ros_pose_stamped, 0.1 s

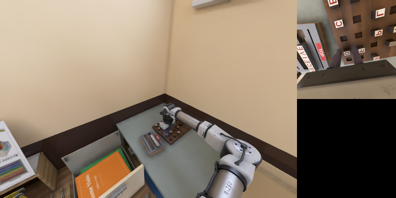R 783 88 838, 1 0 -100, 85 -53 1, 32. Base. Camera 255 32 1424, 82 30 -49, 35 -94 0
pose: {position: {x: 0.7834, y: 0.0880, z: 0.8383}, orientation: {x: 0.875, y: 0.485, z: 0.003, w: 0.004}}
gripper: {position: 0.0320}
base: {forward: 0.0000, left: 0.0000, turn_left: 0.000}

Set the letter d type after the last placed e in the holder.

pose: {position: {x: 0.7831, y: 0.0880, z: 0.8384}, orientation: {x: 0.875, y: 0.485, z: 0.003, w: 0.004}}
gripper: {position: 0.0000}
base: {forward: 0.0001, left: 0.0000, turn_left: 0.000}
